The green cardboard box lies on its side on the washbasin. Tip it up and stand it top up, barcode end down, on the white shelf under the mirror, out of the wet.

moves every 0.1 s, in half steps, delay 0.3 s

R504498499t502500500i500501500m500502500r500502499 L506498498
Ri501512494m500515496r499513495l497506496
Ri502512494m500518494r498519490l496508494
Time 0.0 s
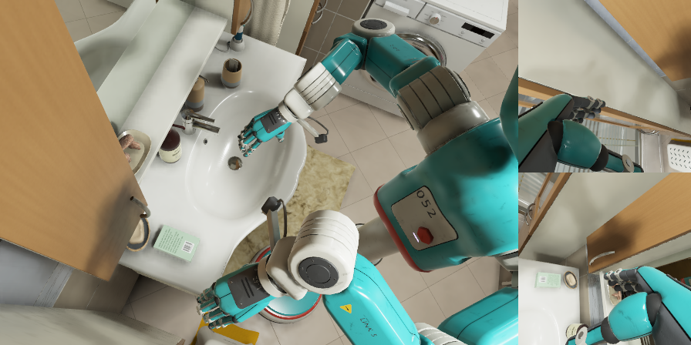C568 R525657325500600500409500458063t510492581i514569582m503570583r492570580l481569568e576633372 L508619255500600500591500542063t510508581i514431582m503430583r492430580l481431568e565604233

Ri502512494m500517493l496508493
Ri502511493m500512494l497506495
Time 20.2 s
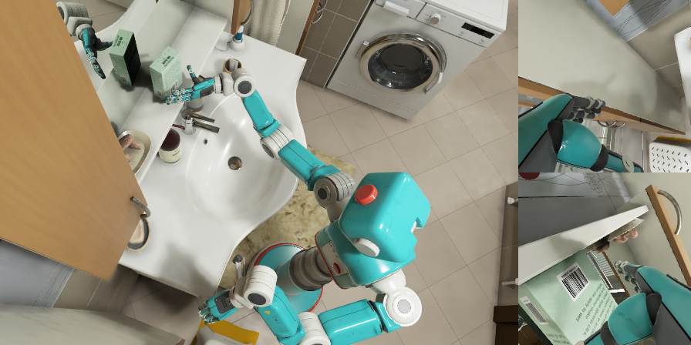C568 R480695383410495543456508410063t510480575i516589570m503594574r489590570l476579560e549729362 L508719255500600499591500542063t510508581i514431582m503430583r492430580l481431568e560715237

R565492464
R552494470
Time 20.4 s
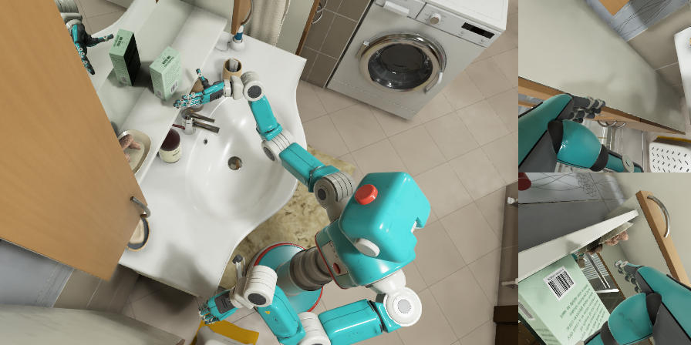C568 R487695380410495543456508410063t510480575i516589570m503594574r489590570l476579560e551733361 L508719255500600499591500542063t510508581i514431582m503430583r492430580l481431568e560715237

R537496480
R521496488
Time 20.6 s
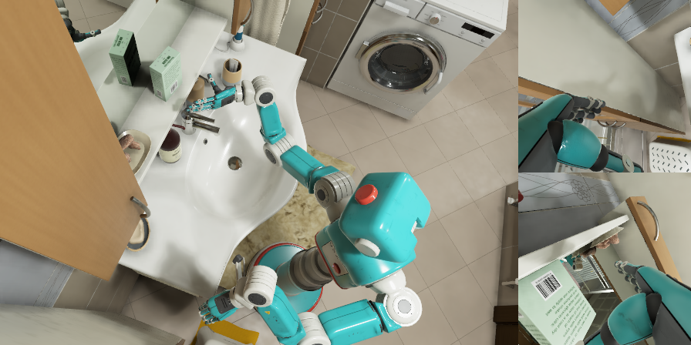C568 R494694376410495544456508410063t510480575i516589570m503594574r489590570l476579560e553736360 L508719255500600500591500542063t510508581i514431582m503430583r492430580l481431568e560715237

hold
hold
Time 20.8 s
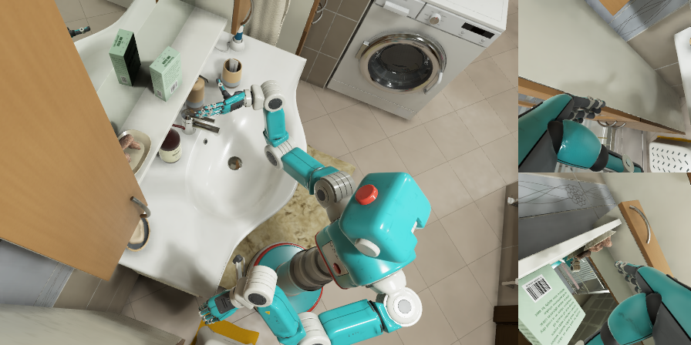C568 R498694374410495544456508410063t510480575i516589570m503594574r489590570l476579560e554737360 L508719255500600500591500542063t510508581i514431582m503430583r492430580l481431568e560715237

hold
hold
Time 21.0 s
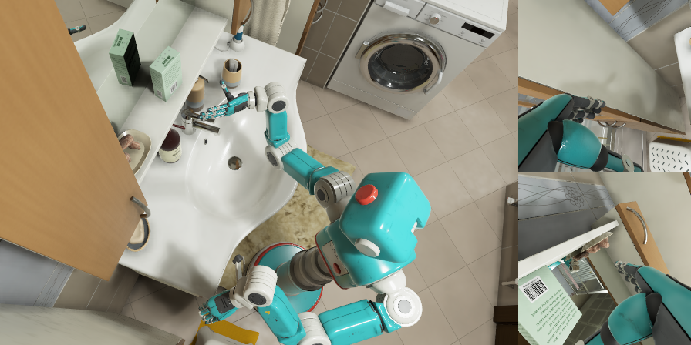C568 R499694373410495543456508410063t510480575i516589570m503594574r489590570l476579560e554737360 L508719255500600499591500542063t510508581i514431582m503430583r492430580l481431568e560715237

hold
R503498501
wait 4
